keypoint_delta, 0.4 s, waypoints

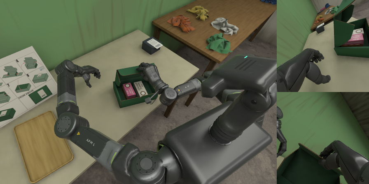R 64 623 629, -52 47 72, -28 -88 38, 0, tips 15 37 125, 22 52 126, 4 51 124, -13 49 122, -27 49 109. L -193 750 636, 17 99 3, -49 11 -86, 62, tips 15 -8 124, 21 -85 125, 4 -86 125, -12 -86 122, -28 -89 109. Base. Camera 1644, 8 79 61, 100 -10 0

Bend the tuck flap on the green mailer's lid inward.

R508480476505515491501506498t500497500i500504500m500504500r500504500l500503500 L501501500498500497503499504t500500500i500500500m500500500r500500500l500499500 B500500500
